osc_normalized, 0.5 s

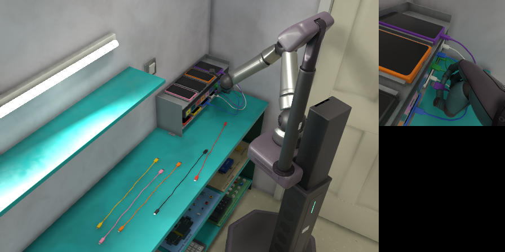R 639 -67 924, 40 17 -90, 39 -92 0, 5, tips 20 32 107, 19 58 109, 7 45 63, -10 42 56, -22 42 51. Base. Camera -711 1104 2165, 62 -45 -64, -58 -82 1

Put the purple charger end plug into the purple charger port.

[0.071, 0.027, 0.010, -0.049, -0.018, 0.029, 1.00, 0.000, 0.000, 0.000, 0.000, 0.000, 0.000, 0.000, 0.000, 0.000, 0.000, 0.000, 0.000, 0.000, 0.000, 0.000, 0.000, 0.000, 0.000]
